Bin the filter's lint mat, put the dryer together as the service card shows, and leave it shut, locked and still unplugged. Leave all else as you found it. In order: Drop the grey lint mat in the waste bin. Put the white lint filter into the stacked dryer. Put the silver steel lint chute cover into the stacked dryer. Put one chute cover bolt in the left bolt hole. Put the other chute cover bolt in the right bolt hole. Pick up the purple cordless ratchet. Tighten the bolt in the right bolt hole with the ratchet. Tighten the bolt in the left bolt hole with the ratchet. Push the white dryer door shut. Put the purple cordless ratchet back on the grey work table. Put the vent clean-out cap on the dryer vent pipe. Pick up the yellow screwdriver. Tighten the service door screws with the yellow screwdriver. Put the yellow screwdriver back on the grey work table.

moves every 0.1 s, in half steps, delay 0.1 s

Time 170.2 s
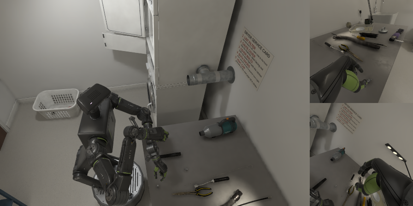C547 R501747408529595509591469529026t515526624i523567625m507567625r490540566l478539559e448743331 L497852393478585452409500541013t515473624i515434625m506456575r490460566l479461559e469804502

L494514497500490500500
L489530492500480500500
L487540489500474500500
L488542491500472500500
L489538492500480500500
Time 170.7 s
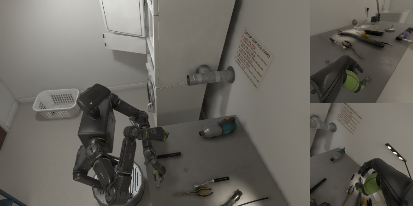C547 R501747408529595509591469529026t515526624i523567625m507567625r490540566l478539559e448743331 L495861391486585449403499525013t515473624i515434625m506456575r490460566l479461559e462814497

L494532494499488498500
L497528495e489510483
L496526497
L498514501
L498502501500500500500
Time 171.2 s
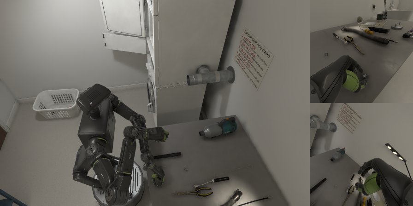C547 R501747408529595509591469529026t515526624i523567625m507567625r490540566l478539559e448743331 L495868389489585448402500520013t515473624i515434625m506456575r490460566l479461559e459817494

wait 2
L498498501
L498502501
L497506502
L497506502
L498504501
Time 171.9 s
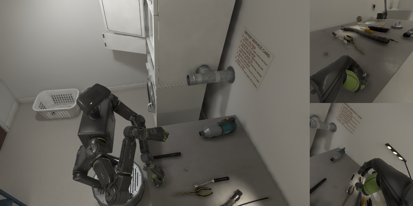C547 R501747408529595509591469529026t515526624i523567625m507567625r490540566l478539559e448743331 L495870389489585448402500520013t515473624i515434625m506456575r490460566l479461559e458817493

L498504501
L498506501
L499498503
hold
L498496501t499501501
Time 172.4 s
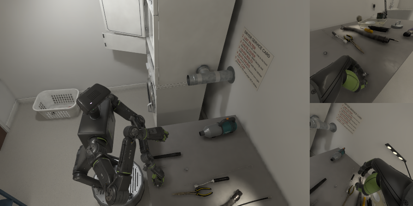C547 R501747408529595509591469529026t515526624i523567625m507567625r490540566l478539559e448743331 L495870389489585448402500520013t515473624i515434625m506456575r490460566l479461559e458818493

hold
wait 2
L497494502500498500500
L497492502
L498492501500498500500
hold
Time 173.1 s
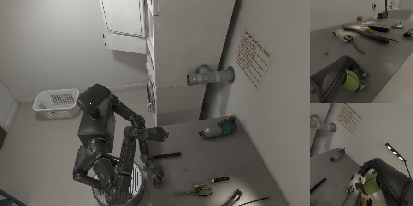C547 R501747408529595509591469529026t515526624i523567625m507567625r490540566l478539559e448743331 L495869389490585448402500519014t515474625i515434625m506456575r490460566l479461559e458818493

hold
hold
L497496499
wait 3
Lt500493499i500505500
hold
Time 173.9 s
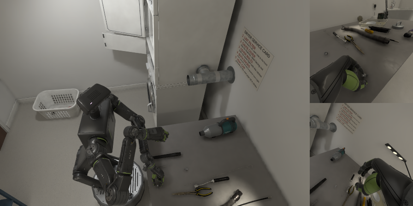C547 R501747408529595509591469529026t515526624i523567625m507567625r490540566l478539559e448743331 L495869389490585448402500518014t515474625i515434625m506456575r490460566l479461559e458818493

Li500505500
Lt500496500i500505500
Lt500497500i500505500
Lt500497500i501505500
Lt500496500i501506500
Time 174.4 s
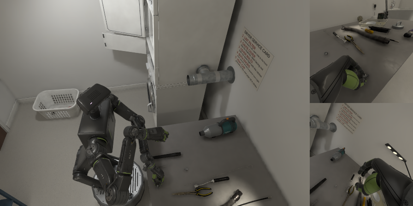C547 R501747408529595509591469529026t515526624i523567625m507567625r490540566l478539559e448743331 L495869389490585448402500518002t515466624i516441626m506456575r490460566l479461559e458818493

Lt500499500i500502500
Lt500498499i500503498m500500498r500500499l500500499
Li500503498m500500497r500500498l500500498
Lt501495499i501505499
Lm500500498r500500498
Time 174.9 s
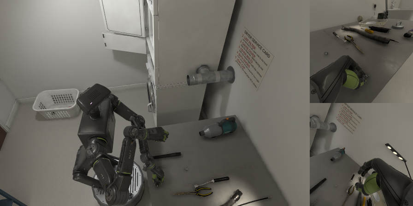C547 R501747408529595509591469529026t515526624i523567625m507567625r490540566l478539559e448743331 L495869389490585448402500518001t515466624i516443625m506456573r490460564l478461558e458818493

hold
hold
hold
Rt499499500i500502501
Rt499491502i499511503m499493496
Rt499477502i496524502m498479477
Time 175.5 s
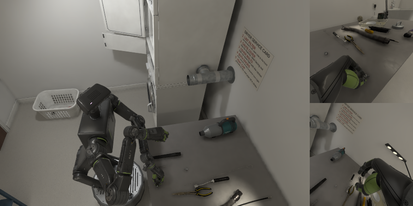C547 R501747408529595509591469529029t515525625i523571626m507566624r490540566l478539559e448743331 L495869389490585448402500518000t515465625i516443626m506456571r490460563l478461557e458818493

Rt500468500i494530499m499477461
Rt501470497i495527496m499486458
Ri498516496
Ri497507498m501499490
Rm501499495
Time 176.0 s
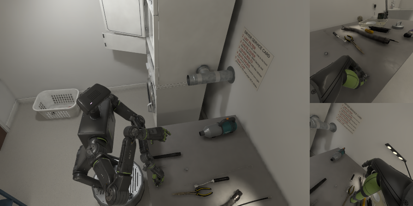C547 R501747408529595509591469529071t515489623i518605624m505544577r490540566l478539559e448743331 L495869389490585448402500518000t515465625i516443626m506456571r490460563l478461557e458818493

hold
hold
Rt500511501i500489501 L498472501t501493498i501507498m500500498r500499498l501499498
L498446501t501492498m500500497
Rt500515501i500487501 L499432503i501508498r500500497l501499498
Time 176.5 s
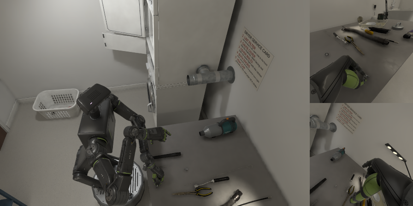C547 R501747408529595509591469529059t515496624i516596625m506543574r490540566l478539559e448743331 L495864389490585448402500518000t515465625i516444626m506456570r490459562l479460556e459816494

R499502503500502500500t500512500i500487500 L498428508501500497500m500500497r500499498l500500498e525474511
R507522505504510500500t500513500i500486500 L498422526503500496500t501495499i501506498e530470525
R516548507509520500500t500513500i500488500 L500418546504500495500m500500499e537460539
R521566509512528498500t500512500i500488500 L501418564508500493500e537456550
R524572510515532498500t500510500i500488500 L499420576510498492500t501492498m500500501e532458558
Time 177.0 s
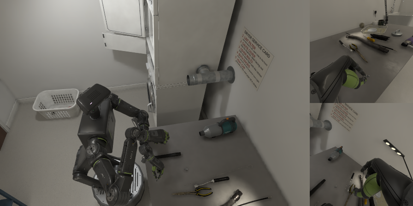C547 R504756409531594511593468515031t515515624i515578625m506543574r490540566l478539559e450746331 L495843398494587451402503518000t515465625i516444626m506456567r490458560l479460554e467808503

R526574511515534498500t500509500i500489500 L497420582510498492500i501506498
R526574511515534498500t500509500i500496500 L499420581511500491500i501507498m500500499
R525574509513532499500t500502500i500496500 L499420581511500491500r500500499
R525576509513532499500t500503500 L500420582511500491500e517448559
R525576509514532497500 L500420582511500491500l500499499e514444558
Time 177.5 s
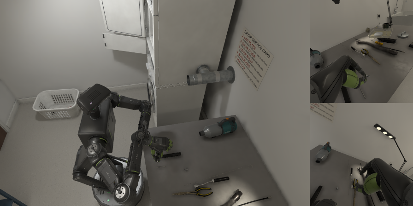C547 R513777411535593514593468481017t515524625i516568625m506543574r490540566l478539559e458754336 L495822420502591459402510517000t515464625i516444626m506456566r490458559l479460554e473796519

R526574511514534497500t500506499i500494499m500500498r500500498l501500498 L500420582511498491500e510444559
R525574509515534498500t500502500i500498500m500501500r500500501l501500500 L498420583510498492500
R525574509515534498500t500506499i500495499m500501498r500500498l500500499e536538535 L498420583510500492500
R525574509513532499500t499499500i499503500m500500501r500500501l500500501e533540539 L500420582511500491500
R526574511513532499500m500500501e532546542 L499420581511498491500
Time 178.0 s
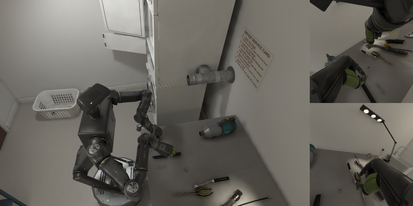C547 R521798413540590515581472449009t515529624i516563625m506544573r490540565l479539559e467764344 L496801442510594468403516518000t515465625i516444626m506456566r490458559l478459553e473781535

R526576511515534498500t500497501i499503501e529548539 L499420581511498491500e487430562
R525576509515534498500e525550541 L500420582511500491500e477430565
R525572509514532497500e521548541 L500416582511500491500
R525576509512532498500e519548542 L497422582510498492500
R527574508513532499500 L497422582510498492500t501493498i500506498
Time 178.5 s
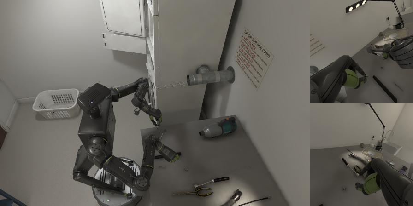C547 R529819416546588514561480423014t515526625i515567626m506544574r490540566l479539559e474777355 L496780464518596478404522518000t515465625i516444626m506456566r490458559l478459553e466765552

R527574508515532498500 L499420581511500491500t501494498l501501501
R525574509515532498500 L501420580511500491500i500505498m500500501r500500501
R525574509515532498500e508548551 L498422579511498491500
R527574508515534498500e506544552 L498422579510498492500i501505498
R527572508515532498500e504542553 L500422578510498492500m500500501
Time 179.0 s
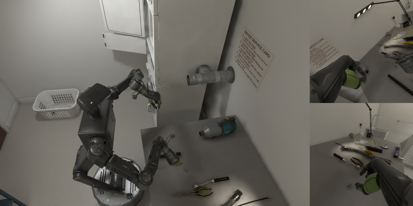C547 R537840418550586511534492406014t515526625i515567626m506544574r490540566l479539559e476791368 L497759487526596487406528520000t515465625i516444626m506456567r490458560l479460554e454755565

R524566507513528499500e502538549 L499428572510500492500
R519554505511524499500e499530544 L499440560510500492500
R510532501506516499500 L498464533
L498486508
hold
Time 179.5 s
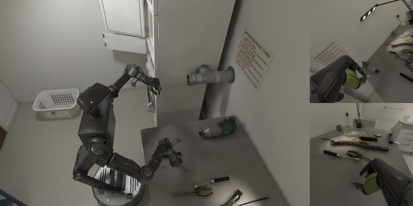C547 R542853419552585508516500401014t515526625i515567626m506544574r490540566l479539559e476798377 L497747500530595493407531521000t515464625i516444626m506456568r490458560l479460554e447751570

hold
hold
hold
R502496499 L498498497
L497498495
hold
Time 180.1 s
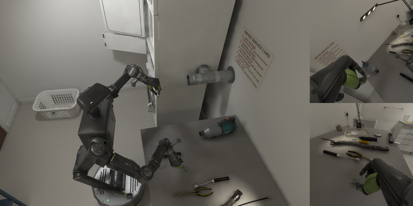C547 R542852419552585508516500401014t515526625i515567626m506544574r490540566l479539559e476798377 L497747500530595493407531521000t515464625i516444626m506456568r490458560l479460554e447751570

hold
hold
R503516496502500499500
R509534495
R511540496500502500500
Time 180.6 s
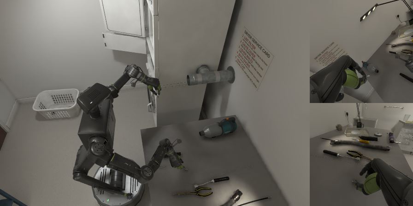C547 R543856419552585509516500401014t515526625i515567626m506544574r490540566l479539559e475799378 L497747499530595493407531521000t515464625i516444626m506456568r490458560l479460554e447751570

R509538495500502500500
R507532496
R505528497502500499500
R503526498
R502522499
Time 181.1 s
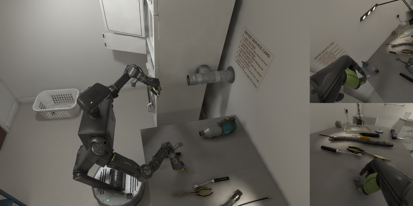C547 R546865418553585508515501401014t515526625i515567626m506544574r490540566l479539559e474803382 L497747499530595493407531521000t515464625i516444626m506456568r490458560l479460554e447751570

R500512500
hold
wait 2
R499500498
R499504498e505496504
R497506499
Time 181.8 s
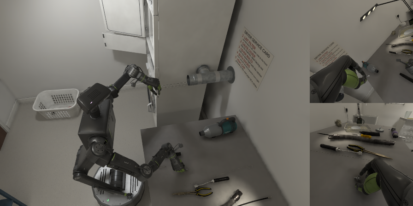C547 R546868418553585508515501401014t515526625i515567626m506544574r490540566l479539559e474804383 L497747499530595493407531521000t515464625i516444626m506456568r490458560l479460554e447751570

R499506498
R497506499 L498498497
R497506499
R497506499
R499506498
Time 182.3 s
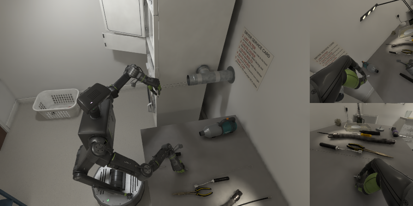C547 R546870418553585508515501401014t515527625i515567626m506544574r490540566l479539559e474804384 L497747499530595493407531521000t515464625i516444626m506456568r490458560l479460554e447751570

R499498498
hold
hold
hold
Rt499500499
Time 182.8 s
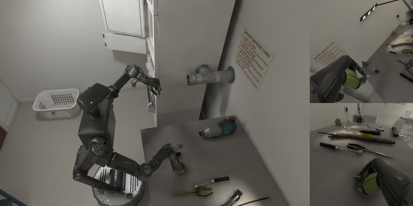C547 R546870418553585509515501401013t515527624i515567626m506544574r490540566l479539559e474804384 L497747499530595493407531521000t515464625i516444626m506456568r490458560l479460554e447751570

hold
R496496497
R497494495
R498494492498502501500
hold
R499496498
hold
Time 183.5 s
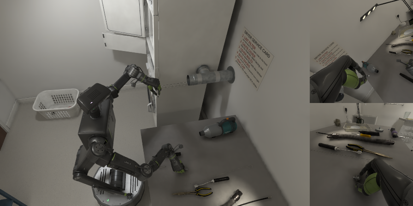C547 R546869417552585507514500401014t515527624i515567626m506544574r490540566l479539559e474804383 L497747499530595493407531521000t515464625i516444626m506456568r490458560l479460554e447751570

hold
Rt500504501i500494500
hold
Ri501493500
Rt500506500i501493500
Rt500506500i501494500
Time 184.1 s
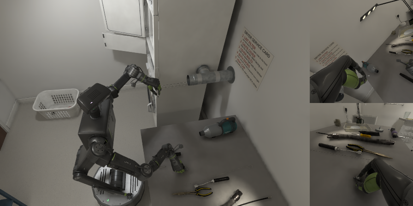C547 R546869417552585507514500401006t515531625i516559626m506544574r490540566l479539559e474804383 L497747499530595493407531521000t515464625i516444626m506456568r490458560l479460554e447751570

Rt500506500i501493500
Rt500506499i501493499
Rt500504498i500495498m500500499r500500499
Rm500500498r500500498l500500499
Rm500500497l500500498
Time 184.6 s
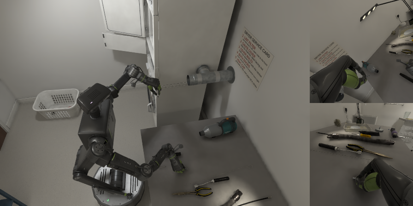C547 R546869417552585507514500401000t515534625i516555626m506544573r490540565l479539559e474804383 L497747499530595493407531521000t515464625i516444626m506456568r490458560l479460554e447751570

Rt501504499r500501498
hold
hold
R497474499t501506499i501495499m500500499r500500499l500500499
R497448499t501507498i501494498m500500498r500500498l500501498
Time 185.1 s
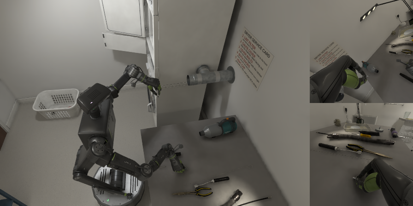C547 R546867418552585507514500401000t515534624i516556626m506544571r490541563l478539557e474803383 L497747499530595493407531521000t515464625i516444626m506456568r490458560l479460554e447751570

R498434497500498500500i501493498m500500497r500500497
R496432497499496498500t501507498m500500497l501501498e512470477
R491424496496490500500m500500497r500501498l501500498e510464469
R482416496491482500500r500501498e507460459
R474416494488474500500e502458451
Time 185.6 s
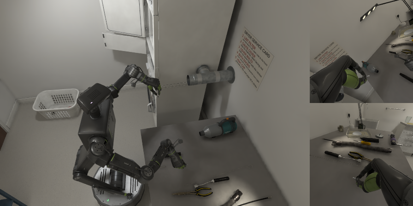C547 R544848417552585509522497403000t515535624i516555626m506544567r490542560l479540554e476795374 L497747499530595493407531521000t515464625i516444626m506456568r490458560l479460554e447751570

R467420491487470501500e499458448
R467422491485468502500e497456449
R467422491485468502500e496452452
R466422492485466502500
R466422492485466502500
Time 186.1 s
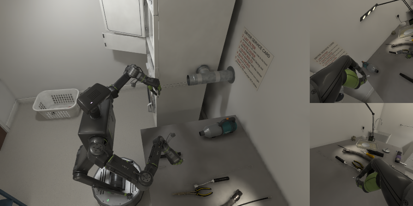C547 R535826416548587512550484415000t515535624i516555626m506544566r490542559l479540554e475782360 L497747499530595493407531521000t515464625i516444626m506456568r490458560l479460554e447751570

R467422493485468502500
R467422493485468502500
R467422493485466502500e481450458
R467422491487466501500e477446458
R466422492487468501500e474446457
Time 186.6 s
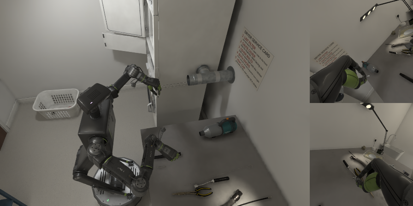C547 R526806414543589514574474438000t515535624i516555626m506544566r490542559l479540554e470769348 L497747499530595493407531521000t515464625i516444626m506456568r490458560l479460554e447751570

R467422493485468502500
R468420495485466502500
R467422493485466502500
R466422492485468502500
R467420493485468502500
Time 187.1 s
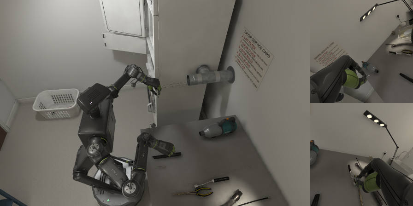C547 R517785412538591514589468468000t515535624i516555626m506544566r490542559l479540554e462758339 L497747499530595493407531521000t515464625i516444626m506456568r490458560l479460554e447751570

R467420493485466502500e461460471
R467420493485466502500e461460476
R467420493487466501500
R467422493488466502500
R467422493486468503500
